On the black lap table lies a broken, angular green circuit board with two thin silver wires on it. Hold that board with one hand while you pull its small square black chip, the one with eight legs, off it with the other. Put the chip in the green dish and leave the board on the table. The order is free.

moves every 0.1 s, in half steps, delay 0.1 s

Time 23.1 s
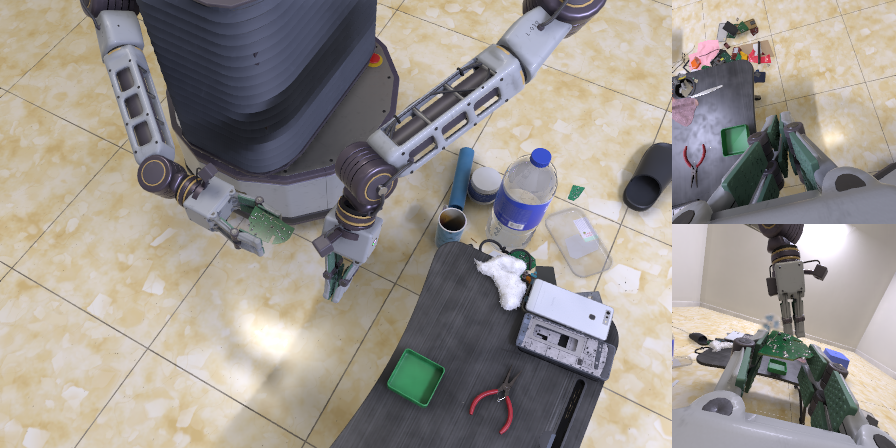C560 R465753393585500447447499415051e387720514 L501754363481591462410499544003e586670446

L569556455501490498500
L569556455501490498500
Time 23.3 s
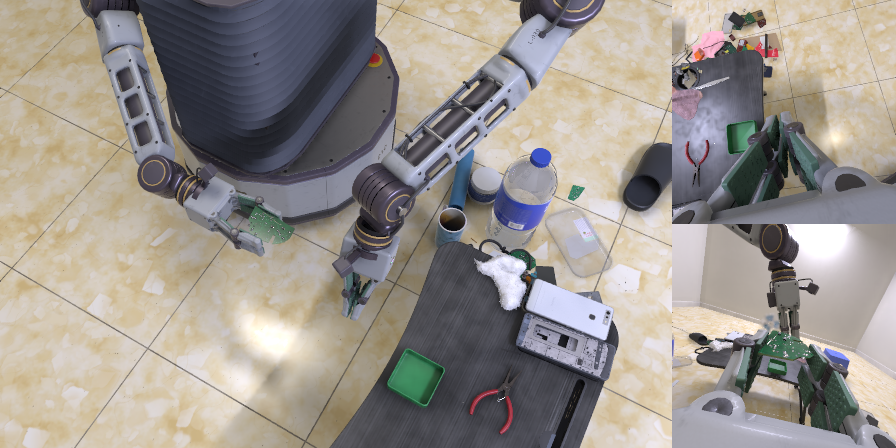C560 R465753393585500447447499415051e387720514 L509761358483591462409499541003e586673447

L568558457501490498500
L568558457501490498500
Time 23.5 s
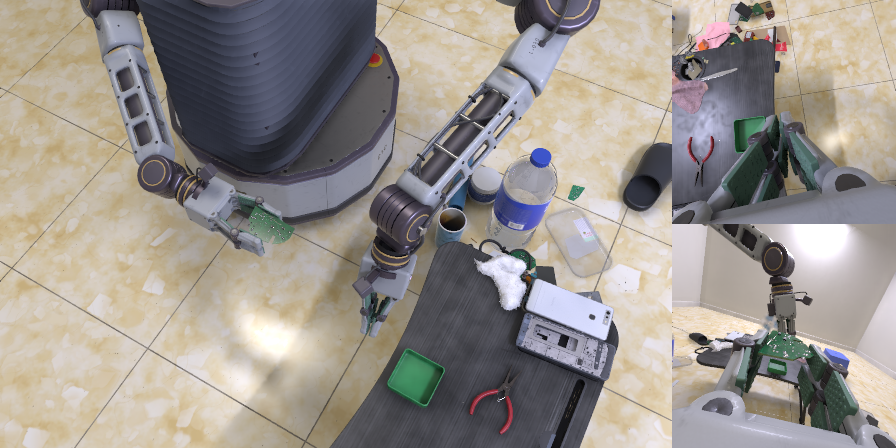C560 R465753393585500447447499415051e387720514 L516767353484591463407499537003e585676447

L568558457499492497500
L563556458499494497500
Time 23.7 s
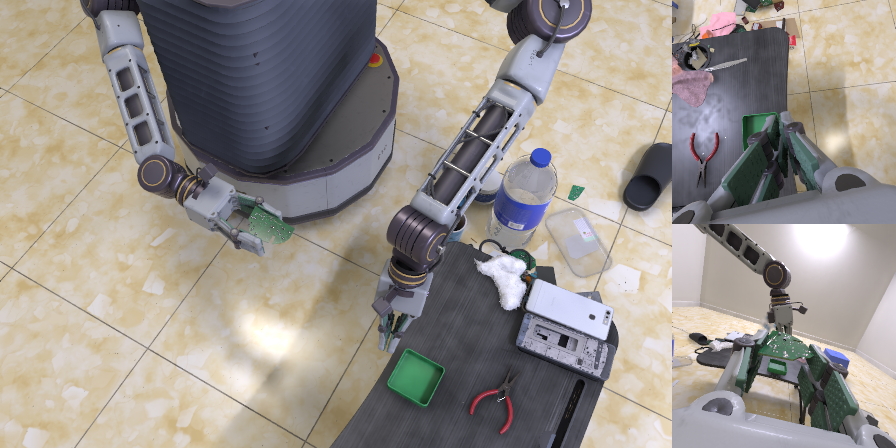C560 R465753393585500447447499415051e387720514 L524774348486592463406499534003e583681448

L552554466501494498500
L539550473501494498500
